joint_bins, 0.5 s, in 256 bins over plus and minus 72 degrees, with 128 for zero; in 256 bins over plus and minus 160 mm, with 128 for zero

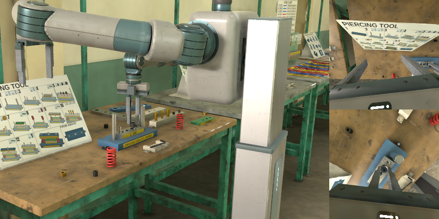R joints 71 32 -87 124 -108 93 -15, 458 -101 79, 0 0 -100, -96 -28 0, 23. L joints 100 41 -89 92 98 -97 51, 648 258 299, 0 0 -100, 0 -100 0, 128. Torso joints 740. Base. Camera -439 1418 579, 43 -87 -24, -89 -45 3

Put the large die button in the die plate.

126 128 127 127 125 127 127 0 128 128 128 128 128 128 128 255 128 128 128 128
